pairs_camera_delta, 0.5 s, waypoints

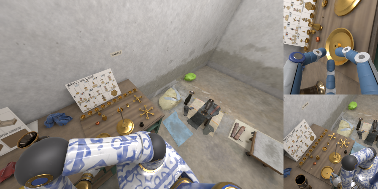R -278 363 621, -8 -30 95, 4 95 30, 21, tips 0 -19 147, 16 9 147, -16 9 147. Base. Camera 826, 0 -66 -75

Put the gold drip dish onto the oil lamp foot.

position x=-17 y=+55 z=+30 rotation rx=-0.4 ry=-0.2 rz=-0.1 grip=+1 thumb thumb_x=+0 thumb_y=+0 thumb_z=+1 index index_x=+0 index_y=+0 index_z=+0 middle middle_x=+0 middle_y=+0 middle_z=+0
